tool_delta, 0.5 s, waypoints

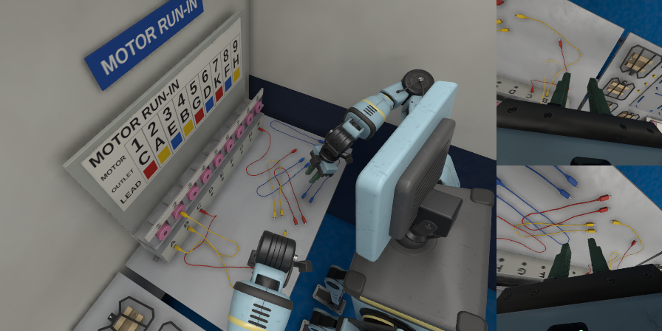R 238 899 563, -32 94 -9, 23 -1 -97, 30. L 33 766 177, -9 100 3, -35 0 -94, 30. Base. Camera 1910, 0 83 57, 100 1 0

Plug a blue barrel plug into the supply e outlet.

R555477607473482436500 L500500500500500500500 B500500500
